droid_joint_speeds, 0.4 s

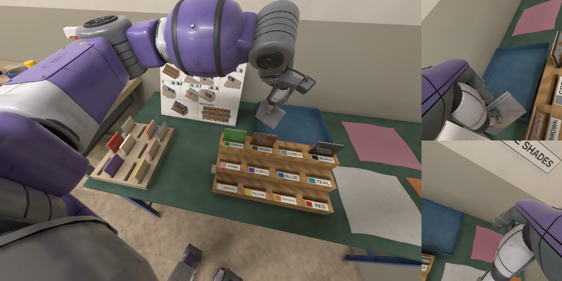R joints 132 52 -57 88 -102 109 -149, 502 -288 541, 0 0 -100, 100 0 0, 96, tips 15 -12 123, 21 106 124, 4 106 125, -13 107 122. L joints 112 34 -83 113 59 -77 54, 515 29 272, 6 7 -100, -91 41 -2, 3, tips 15 -37 124, 20 -54 125, 4 -54 125, -13 -52 121. Torso joints 463. Base. Head 28 52. Camera 138 35 543, 54 29 -79, 47 -88 0

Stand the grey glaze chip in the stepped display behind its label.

[0.00, 0.00, 0.00, 0.01, 0.00, 0.00, 0.00, 0.00, 0.000, 0.000, 0.000, 0.000, 0.000, 0.000, 0.000, 0.000, 0.000, 0.000, 0.000, 0.000, -0.06, -0.69, -0.08, -0.59, -0.26, -0.25, 0.61, 1.00, -0.003, 0.001, 0.000, 0.000, 0.000, 0.000, 0.000, 0.000, 0.000, 0.000, 0.000, 0.000, 0.001, 0.000, 0.000, 0.000, 0.00, 0.00]
